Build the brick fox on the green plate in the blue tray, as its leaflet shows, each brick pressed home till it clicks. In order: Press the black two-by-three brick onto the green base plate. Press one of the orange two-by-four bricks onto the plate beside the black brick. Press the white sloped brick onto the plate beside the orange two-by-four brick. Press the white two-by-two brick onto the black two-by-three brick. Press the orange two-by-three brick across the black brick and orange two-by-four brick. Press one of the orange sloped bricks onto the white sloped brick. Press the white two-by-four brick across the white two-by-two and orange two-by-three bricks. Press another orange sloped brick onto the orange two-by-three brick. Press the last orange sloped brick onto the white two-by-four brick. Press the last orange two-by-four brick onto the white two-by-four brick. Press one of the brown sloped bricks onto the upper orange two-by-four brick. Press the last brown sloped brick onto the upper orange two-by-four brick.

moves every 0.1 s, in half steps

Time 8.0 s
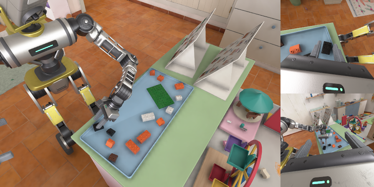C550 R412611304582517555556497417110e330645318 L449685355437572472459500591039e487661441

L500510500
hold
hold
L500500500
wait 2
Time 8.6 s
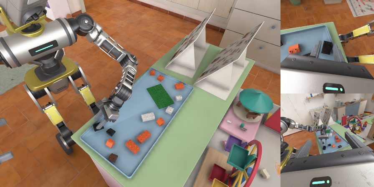C550 R412611304582517555556497417110e330645318 L449685355437572472459500591039e487662441

L496504502498504500500
L492508504498506500500
L494520504500504500500
L498528502
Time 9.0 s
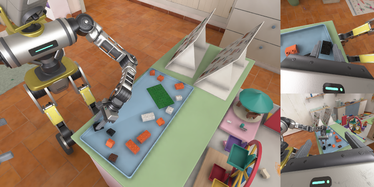C550 R412611304582517555556497417110e330645318 L448689356436572473462500592039e486663441

L500526500
L500520500
L500512500
hold
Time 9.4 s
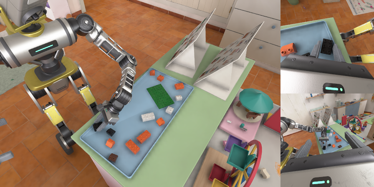C550 R412611304582517555556497417110e330645318 L448692356436572473462500592039e485664442

hold
L498500500500500500461
hold
hold
hold
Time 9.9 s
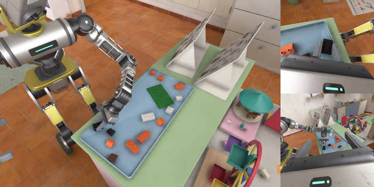C550 R412611304582517555556497417110e330645318 L448692356436572473462500592030e485664442

L502496500
L506470502500498500500
L512446506500494500500
L534450516500482500500
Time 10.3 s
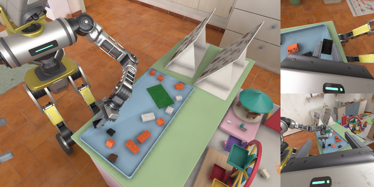C550 R412611304582517555556497417110e330645318 L450685357437572471458501591030e487662443

L554466526500470500500e516492556
L564478531500464502500
L566482531500464502500
L566486531500464500500
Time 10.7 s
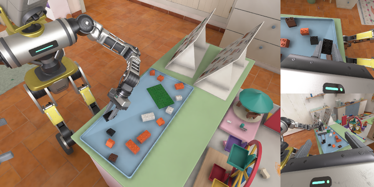C550 R412611304582517555556497417110e330646318 L464680363446571455436500577030e490659456

L566490533500464500500
L566494533500464500500
L566494531500464500500
L566494531500464500500
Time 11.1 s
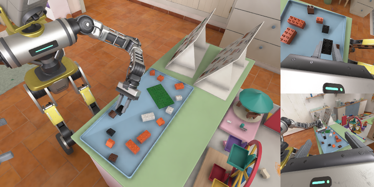C550 R412611304582517555556497417110e330646318 L478678371461572442417500556030e491655471

L568496533500464500500
L568496535500464500500
L568496535500464500500
L568498533500464500500e492472546
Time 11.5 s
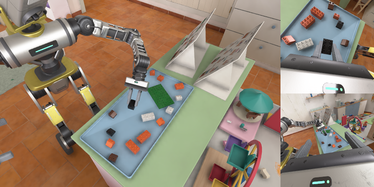C550 R412611304582517555556497417110e330646318 L493677378477571434405500532030e491648483

L568500533500464500500
L568502535502464500500
L568502537500464500500
L568502537500464500500
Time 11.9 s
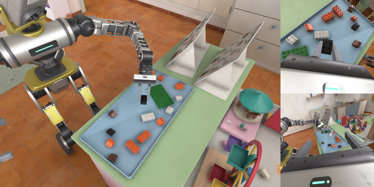C550 R412611304582517555556497417110e330645318 L508678386496571430400500505030e490641492

L568504537500464500500
L568506535500464500500
L568508537500464498500e494480518
L568510539502464500500
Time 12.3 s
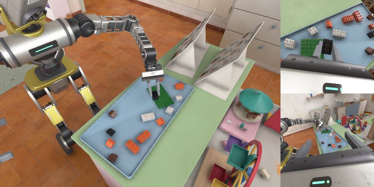C550 R412612304582517555556497417110e330646318 L523679394515571432402500478030e488634498

L566514537502464500500
L554520530500472500500
L538526522500480500500
L518526512500488500500
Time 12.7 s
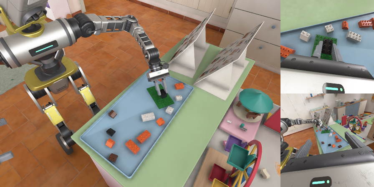C550 R412611304582517555556497417110e330646318 L534684400527572436408499460030e487635499

L506520504
L500516500
L500512500
L500508500
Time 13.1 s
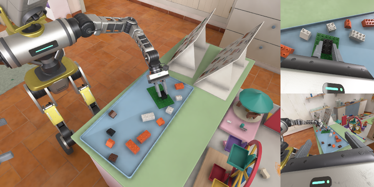C550 R412611304582517555556497417110e330646318 L534687400528572436409499459030e486637499

L500506500
L500504500
hold
L498502500
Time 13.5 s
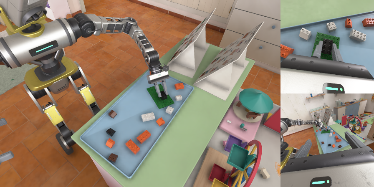C550 R412611304582517555556497417110e330646318 L534687400528572436409499459030e486638499

hold
hold
hold
L498502498
L496504498500502498500
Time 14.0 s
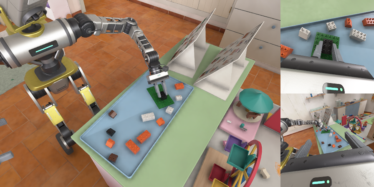C550 R412611304582517555556497417110e330646318 L533688399528572436408500460030e486638499

L498506498
L500506498
L500506500
L500506500
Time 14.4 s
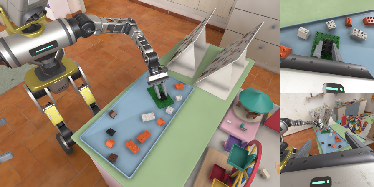C550 R412611304582517555556497417110e330646318 L533689399528572436408500460030e486639498

L500506500
L500508500502500502500
L498518504504500504500
L496530506506500504500
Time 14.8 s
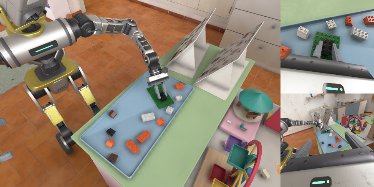C550 R412611304582516555556497417110e330645318 L533690399528572436408500460030e486640498

L494544510508500506500
L492552512510500508500
L492554512
L492550512
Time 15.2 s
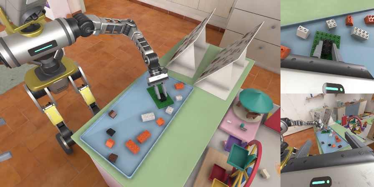C550 R411611304582516555556497417110e330645318 L533691399528572436408500460030e486641497

L494532508506500506500
L498514504502500502500
L498508502
hold
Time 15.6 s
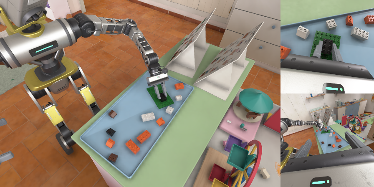C550 R412612304582517555556497417110e330646318 L533691399528572436408500461030e486640498

hold
hold
L500500500500500500500
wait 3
L500500500500500500540
L500500500500500500540
